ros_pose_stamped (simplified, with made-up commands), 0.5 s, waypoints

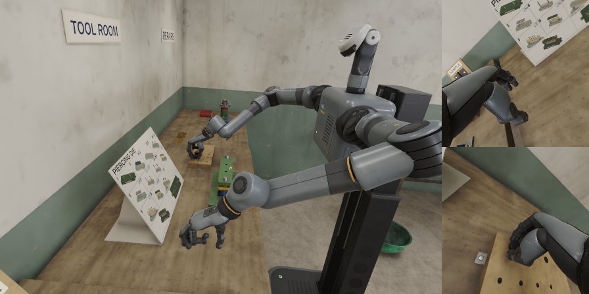R 676 -270 55, 1 0 -100, 98 -22 1, 19, tips 17 26 123, 25 61 125, 6 63 124, -13 40 62. L 520 420 113, 0 0 -100, -100 -4 0, 65, tips 17 -6 123, 27 -87 125, 6 -87 125, -13 -40 66. Base. Camera 451 976 633, 7 -92 -38, -99 -10 6
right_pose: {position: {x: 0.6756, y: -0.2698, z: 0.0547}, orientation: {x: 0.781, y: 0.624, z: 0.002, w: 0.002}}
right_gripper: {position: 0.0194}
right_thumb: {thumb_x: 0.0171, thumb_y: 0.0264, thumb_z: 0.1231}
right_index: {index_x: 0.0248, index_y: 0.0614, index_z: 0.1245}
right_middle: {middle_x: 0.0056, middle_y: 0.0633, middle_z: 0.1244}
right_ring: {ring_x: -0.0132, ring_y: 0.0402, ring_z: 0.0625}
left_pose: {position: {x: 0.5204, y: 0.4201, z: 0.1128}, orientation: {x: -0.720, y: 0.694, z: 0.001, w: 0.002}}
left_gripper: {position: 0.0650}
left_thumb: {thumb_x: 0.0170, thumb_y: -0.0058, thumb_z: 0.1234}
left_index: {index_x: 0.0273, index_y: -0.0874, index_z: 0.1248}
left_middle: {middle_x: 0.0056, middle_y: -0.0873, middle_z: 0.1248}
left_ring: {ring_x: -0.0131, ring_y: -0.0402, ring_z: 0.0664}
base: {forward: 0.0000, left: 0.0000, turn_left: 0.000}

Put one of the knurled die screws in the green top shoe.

right_pose: {position: {x: 0.6487, y: -0.2386, z: 0.1198}, orientation: {x: 0.781, y: 0.624, z: 0.002, w: 0.002}}
right_gripper: {position: 0.0041}
right_thumb: {thumb_x: 0.0181, thumb_y: 0.0413, thumb_z: 0.1192}
right_index: {index_x: 0.0238, index_y: 0.0544, index_z: 0.1225}
right_middle: {middle_x: 0.0056, middle_y: 0.0562, middle_z: 0.1219}
right_ring: {ring_x: -0.0132, ring_y: 0.0407, ring_z: 0.0581}
left_pose: {position: {x: 0.5200, y: 0.4202, z: 0.1131}, orientation: {x: -0.720, y: 0.694, z: 0.000, w: 0.002}}
left_thumb: {thumb_x: 0.0169, thumb_y: -0.0059, thumb_z: 0.1235}
left_index: {index_x: 0.0274, index_y: -0.0872, index_z: 0.1248}
left_middle: {middle_x: 0.0056, middle_y: -0.0881, middle_z: 0.1241}
left_ring: {ring_x: -0.0133, ring_y: -0.0402, ring_z: 0.0665}
